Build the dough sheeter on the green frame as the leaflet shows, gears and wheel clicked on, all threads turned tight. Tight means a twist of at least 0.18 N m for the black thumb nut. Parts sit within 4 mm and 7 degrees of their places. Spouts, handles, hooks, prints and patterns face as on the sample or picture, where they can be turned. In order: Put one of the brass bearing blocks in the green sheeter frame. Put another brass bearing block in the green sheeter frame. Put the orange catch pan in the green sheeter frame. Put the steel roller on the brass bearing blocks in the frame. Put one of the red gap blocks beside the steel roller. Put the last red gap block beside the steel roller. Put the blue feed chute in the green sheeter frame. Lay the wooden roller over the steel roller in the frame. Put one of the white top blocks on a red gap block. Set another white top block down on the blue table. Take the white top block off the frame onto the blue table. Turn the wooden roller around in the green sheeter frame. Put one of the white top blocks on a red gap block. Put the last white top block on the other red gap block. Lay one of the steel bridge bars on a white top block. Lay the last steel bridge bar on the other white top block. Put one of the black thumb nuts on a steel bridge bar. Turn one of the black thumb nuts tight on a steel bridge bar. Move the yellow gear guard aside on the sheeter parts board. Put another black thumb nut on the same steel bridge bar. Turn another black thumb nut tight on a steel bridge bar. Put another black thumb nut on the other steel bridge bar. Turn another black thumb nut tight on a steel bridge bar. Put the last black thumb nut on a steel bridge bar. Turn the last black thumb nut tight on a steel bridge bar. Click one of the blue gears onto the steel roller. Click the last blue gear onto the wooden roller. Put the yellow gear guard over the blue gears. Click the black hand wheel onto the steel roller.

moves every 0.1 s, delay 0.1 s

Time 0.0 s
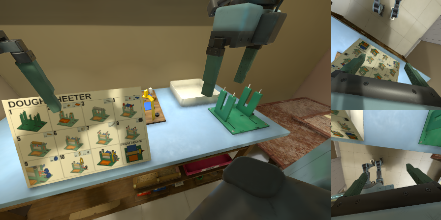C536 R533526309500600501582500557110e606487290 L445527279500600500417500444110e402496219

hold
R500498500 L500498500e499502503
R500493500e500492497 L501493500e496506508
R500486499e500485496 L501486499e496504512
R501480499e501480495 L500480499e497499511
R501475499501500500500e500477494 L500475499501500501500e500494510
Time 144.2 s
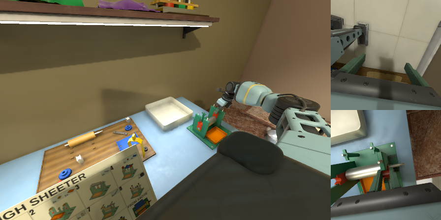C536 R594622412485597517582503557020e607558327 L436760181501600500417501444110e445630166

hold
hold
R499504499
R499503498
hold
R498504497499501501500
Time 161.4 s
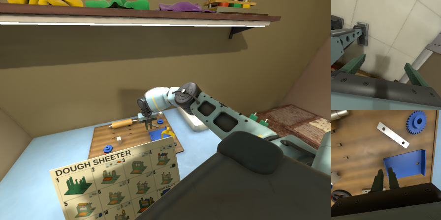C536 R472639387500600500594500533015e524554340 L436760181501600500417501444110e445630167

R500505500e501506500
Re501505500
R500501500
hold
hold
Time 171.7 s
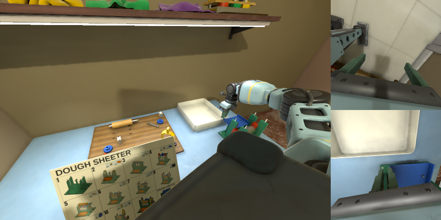C536 R602624402502600504586496551013e610551325 L436760181501600500417501444110e445630167

R480504512503484498540
R480504512503484497539
R480505512502483497500
R480506512502483497500
R481506511503484497500
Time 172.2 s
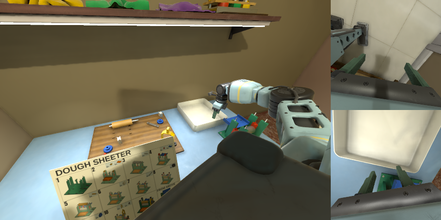C536 R590626408505599509565490575060e603551331 L436760181501600500417501444110e445630167

R483505510502486497500e487498508
R488503508501489498500
R492502506501493499500
R496502502501497499500
hold
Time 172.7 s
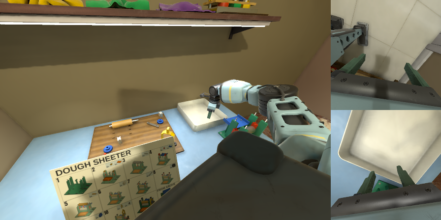C536 R583628413507599514546485588060e597551334 L436760181501600500417501444110e445630167

R500500500500500500500
hold
hold
B500500504
B501501513
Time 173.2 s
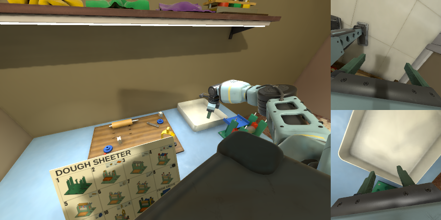C536 R582629413507599514545484588060e596551335 L436760181501600500417501444110e445630166

B502502524
B502503535
B503504545
B503505555
B503505563
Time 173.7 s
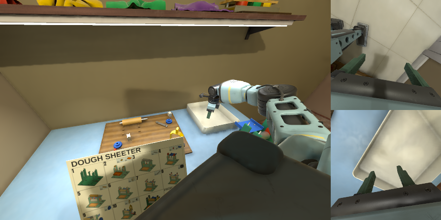C536 R582629413507599514545484588060e596551335 L436760181501600500417501444110e444630167

B504506569
B505506573
B505507576
B504507577
B504507576
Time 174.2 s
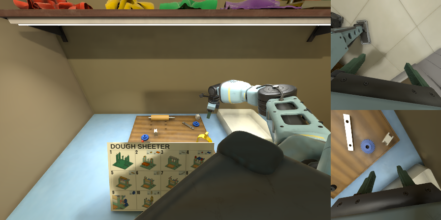C536 R582629413507599514545484588060e596551334 L436760181501600500417501444110e444630166

B504506574
B504506570
B504505564
B504505556
B503504548
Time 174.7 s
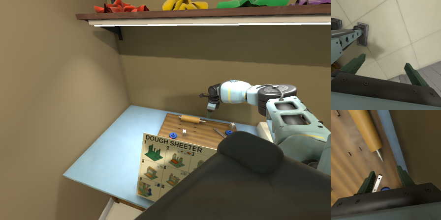C536 R582629413507599514545484588060e597551334 L436760181501600500417501444110e445630166

B502503538
B501502527
B501501516
hold
hold
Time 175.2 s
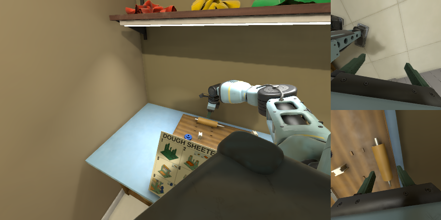C536 R582629413507599514545484588060e597551335 L436760181501600500417501444110e445630167

hold
hold
hold
R500506498
R500512497
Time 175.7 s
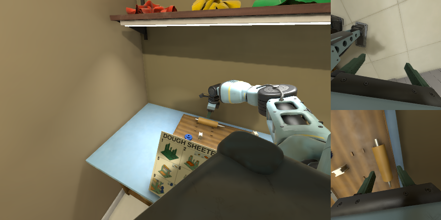C536 R582629413507599514545484588060e597551335 L436760181501600500417501444110e445630167

R500514497500501500500
R500511499
R500508500
R500505500
hold
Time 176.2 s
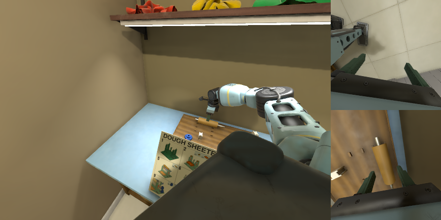C536 R582635412507599514546484587060e596553335 L436760181501600500417501444110e445630167

R500501500
R500501500
hold
hold
hold
R499507500499498500500
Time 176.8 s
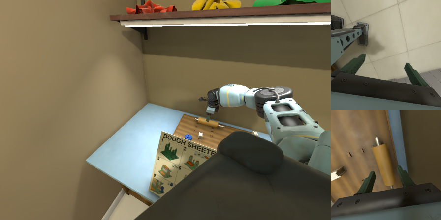C536 R582635412507599514546484587060e596554335 L436760181501600500417501444110e445630167

R499515500499497499500
R500521502500498499500
R502523503500498500500
R502522503
R501519503
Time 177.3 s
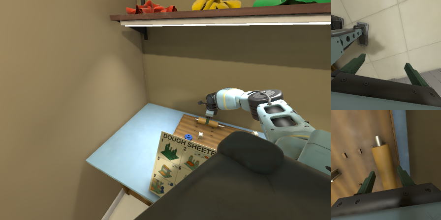C536 R582644413507599513542485589060e592558337 L436760181501600500417501444110e445630167

R501513502
R501508501
R500504500
hold
hold
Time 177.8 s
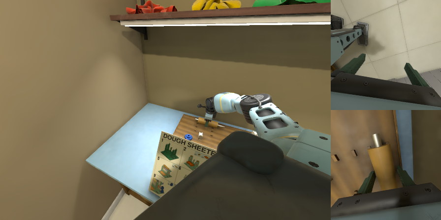C536 R583650414507599514542485589060e588562338 L436760181501600500417501444110e445630167

R500500500500500500460
R500500500500500500460
R500500500500500500460
R500500500500500500490
R500500500500500500490
R500500500500500500490
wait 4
R500494500500502500500
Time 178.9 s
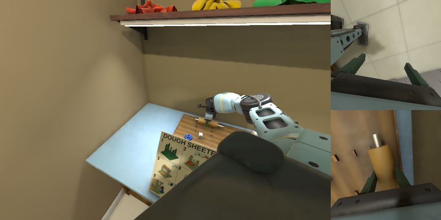C536 R583650414507599514542485589047e588562338 L436760181501600500417501444110e445630167

R500489500500504501500
R501484499500509502500
R501482497500514502500e508487498
R501481496500516502500e509486497
R501481495500517502500e510489496
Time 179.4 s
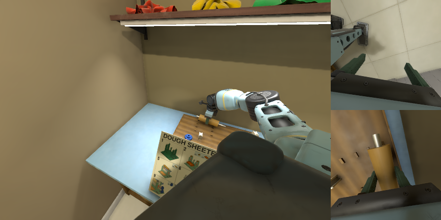C536 R583643413506599513557486581047e591558337 L436760181501600500417501444110e445630166

R502481494500518503500e512489494
R501482494501518503500
R502482493500518502500
R502481493500518502500
R502481493500518502500
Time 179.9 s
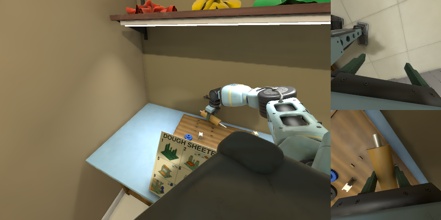C536 R584633410506599511581489557047e597553334 L436760181501600500417501444110e445630166

R501482493500518503500
R501482493500518503500
R502482493499518502500
R502482493499517502500
R502482492500517502500
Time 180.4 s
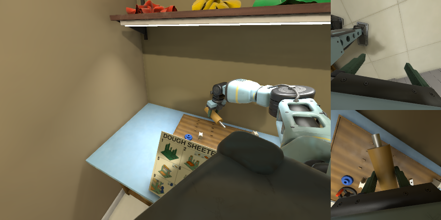C536 R585624406504600509596493526047e603550330 L436760181501600500417501444110e445630166

R502481493500518502500
R502482493500518502500
R501482493499518502500
R502482492499518501500
R502482492500518501500
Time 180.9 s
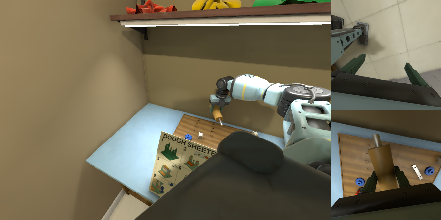C536 R586614402503600507600497492047e608548326 L436760181501600500417501444110e445630166

R502482492500518502500
R502482493499518502500
R502482493499518501500
R501481493499518501500
R501482493499517501500
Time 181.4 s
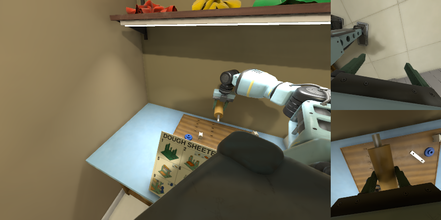C536 R587604397502600505591500459047e612548323 L436760181501600500417501444110e445630166

R502483493500516501500
R502485494500515501500
R501489496500511501500
R500493497499506500500
hold
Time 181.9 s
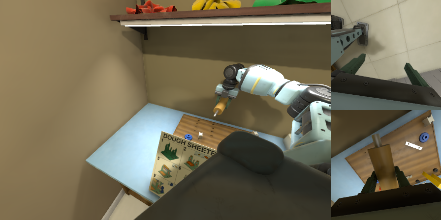C536 R588597394502600503577501436047e614547321 L436760181501600500417501444110e445630166

R500498500500501500500
R500499500
hold
B500500499
B498499494
B494498484
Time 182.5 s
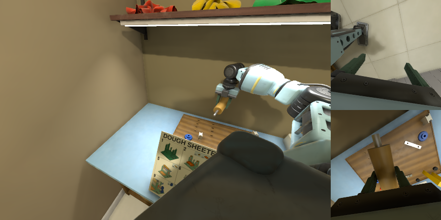C536 R588597394502600503576501435047e614547321 L436760181501600500417501444110e445630166

B489496473
R502499498 B485495462
B481494452
B478493443
B475493436
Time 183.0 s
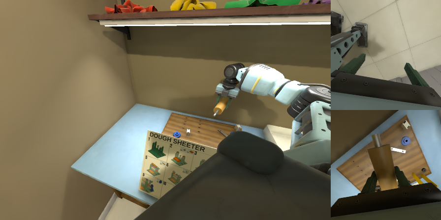C536 R588597394502600503576501435047e614547320 L436760181501600500417501444110e445630166

B473492430
B471492426
B470491423
B470491423
B470492424
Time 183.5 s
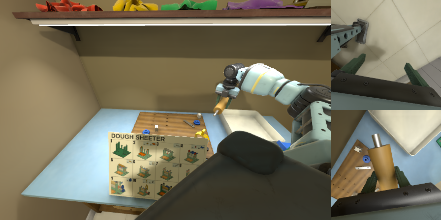C536 R588597394502600503576501435047e614547320 L436760181501600500417501444110e445630166

B471492427
B473492431
B476493437
B479494444
B482494453
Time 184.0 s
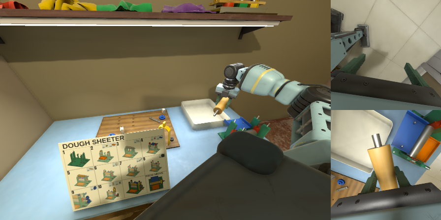C536 R588597394501600503576501435047e614547321 L436760181501600500417501444110e444630167

B486495463
B490497474
B494498485
hold
hold
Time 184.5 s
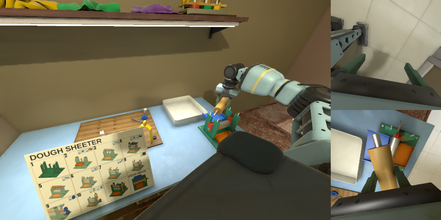C536 R588597394502600503576501435047e614547321 L436760181501600500417501444110e444630167

hold
hold
hold
R500491500500502500500
R500482501500505500500
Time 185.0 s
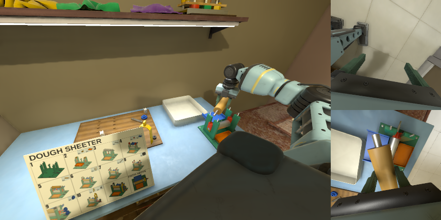C536 R588597394502600503576500435047e614547321 L436760181501600500417501444110e445630167

R502469503500509500500
R505462507499511501500
R510468514499511501500
R515483518500511500500
R516505514500511500500
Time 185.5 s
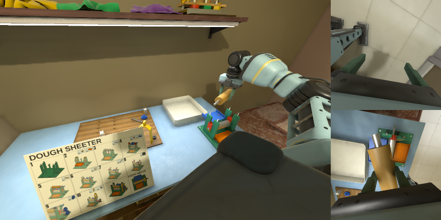C536 R591582398501600502565501424047e610544324 L436760181501600500417501444110e445630167

R515524505500511500500
R511538493500512500500
R505543484500513501500
R502542483499513501500
R501535487499511501500
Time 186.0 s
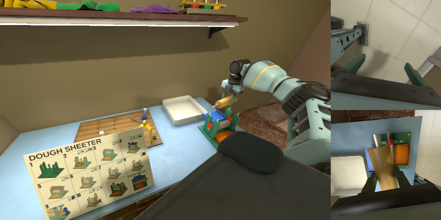C536 R597596398501600501546501411047e613547322 L436760181501600500417501444110e445630166

R500525493500508501500
R500515496500505500500
R500508498
R500504500
hold
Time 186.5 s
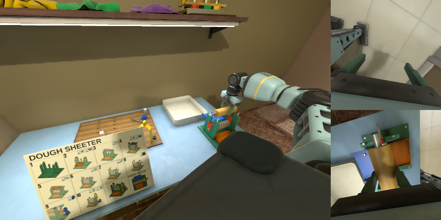C536 R597609394500600500533500406047e615550319 L436760181501600500417501444110e445630166

R499500500
hold
hold
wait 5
R500501499500499501500
R501503499
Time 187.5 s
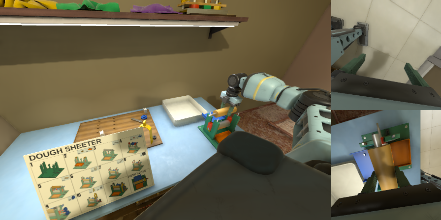C536 R597609394500600500534500406047e615550320 L436760181501600500417501444110e445630166

R502507499
R501510500
R500514500501500501500
R499517500
R500514499
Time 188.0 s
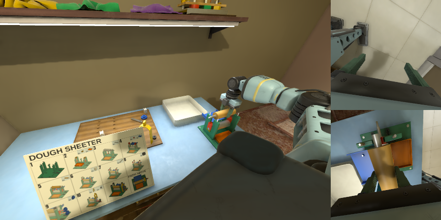C536 R598614394499600501535501406047e616550319 L436760181501600500417501444110e445630166

R500509500
R500505500
R500502500
R500501500
hold
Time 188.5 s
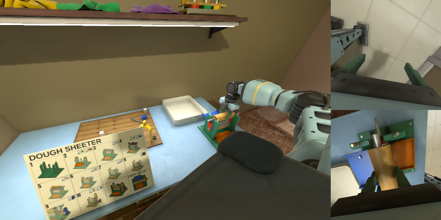C536 R598619394499600501535501406047e615551320 L436760181501600500417501444110e445630166

hold
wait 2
R500501500
R500503500499499499500
R500504500
R500504500
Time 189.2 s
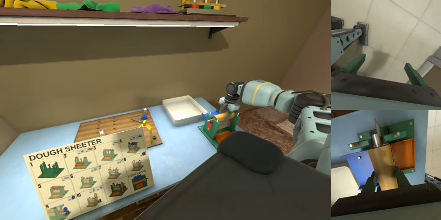C536 R598621394499600500535501406047e615551320 L436760181501600500417501444110e445630167

R501505500
R500505500
R500505500
R500505500
R500505499
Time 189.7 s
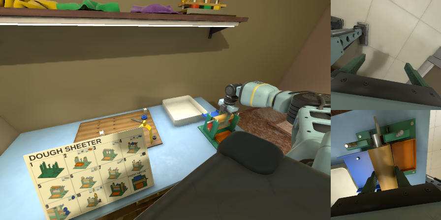C536 R598624394500600500535500406047e614552321 L436760181501600500417501444110e445630166

R500504499
R500504500
R500505500
R499505500
R500505500
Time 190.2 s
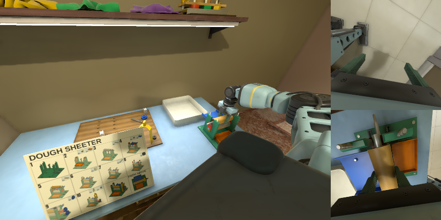C536 R598627394500600500535500406047e614552321 L436760181501600500417501444110e445630166

R500504500
hold
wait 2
R500500501500500500500
hold
hold
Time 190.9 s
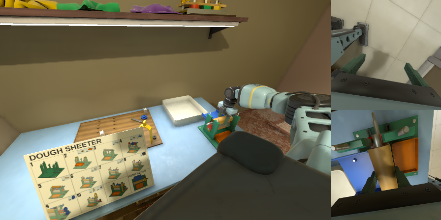C536 R598628394499600500535500406047e613552322 L436760181501600500417501444110e445630167

hold
R500499500500500500500
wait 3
R500500500500500500510
R500500500500500500509
hold
R500495500500499499500
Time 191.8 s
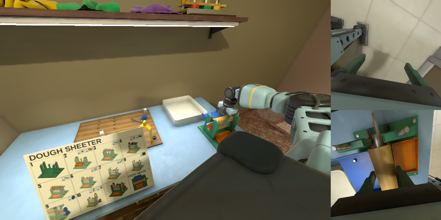C536 R598628395499600500534500406056e613552322 L436760181501600500417501444110e445630167

R500488500
R499479500501497500500
R499472500501494500500
R499475502502489500500
R498484503502484500500
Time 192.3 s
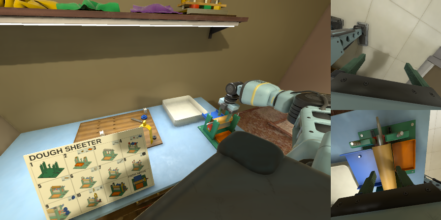C536 R598619394500600501539501408056e615551320 L436760181501600500417501444110e445630167

R496490505502482500500
R494492508503482499475
R493494509503482499500
R493495509503481499500
R494497509503482499500
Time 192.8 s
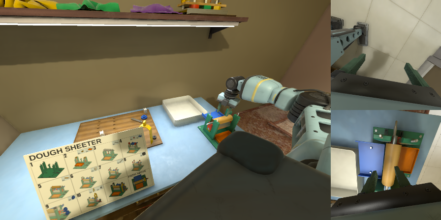C536 R595613398499600506567505426041e615551320 L436760181501600500417501444110e445630167

R495498508502485499500
R496499506502489499500
R497499504501493500500
hold
R499500501500499500500
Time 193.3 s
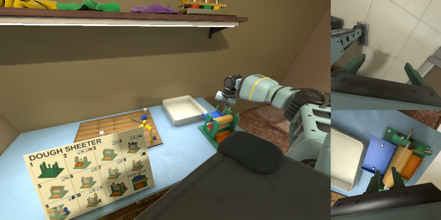C536 R593612401499600510583506445031e613550322 L436760181501600500417501444110e445630167

R500500500
hold
hold
hold
B501500502
B503499511
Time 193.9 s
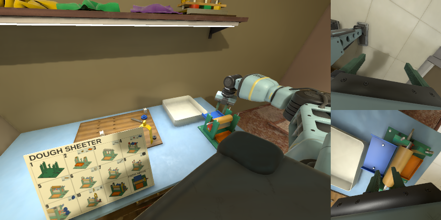C536 R592612401499600510584506446031e613550322 L436760181501600500417501444110e445630167

B507497524
B511495538
B515493551
B519492560
B521492567
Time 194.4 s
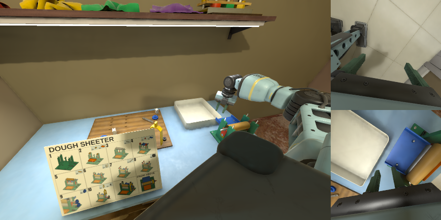C536 R592612402499600510584506446031e615550319 L436760181501600500417501444110e443630167

B521492571
B521492573
B521492570
B520492565
B517493557
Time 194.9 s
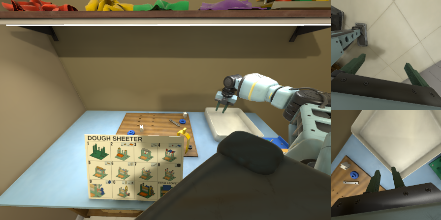C536 R592612401499600509584506446031e615550318 L436760181501600500417501444110e443630167

B514494546
B510496534
B506498520
hold
hold
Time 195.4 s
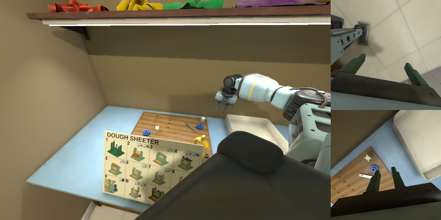C536 R593612401499600509584506446031e613550322 L436760181501600500417501444110e445630166

hold
hold
hold
hold
hold
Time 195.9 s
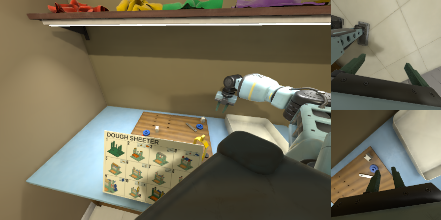C536 R593612401499600509584506446031e613550322 L436760181501600500417501444110e445630166

R498503503500497500500
R495506507501494500500
R491511511502490499500
R489515515502486499500
R487518518503483498500
